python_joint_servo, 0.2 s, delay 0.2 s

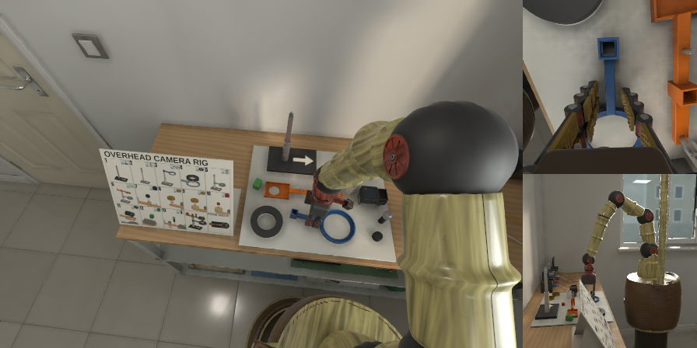R joints -24 9 42 107 -1 21 -72, 423 170 860, 0 -1 -100, 99 11 0, 34. Torso joints 253. Camera 41 219 1728, 48 19 -86, 36 -93 0
arm.servo_j([-0.412, 0.161, 0.739, 1.876, -0.020, 0.362, -1.251])
arm.gripper.move(0.034)
torso.move(0.253)

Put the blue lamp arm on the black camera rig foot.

arm.servo_j([-0.413, 0.167, 0.745, 1.873, -0.021, 0.349, -1.249])
arm.gripper.move(0.000)
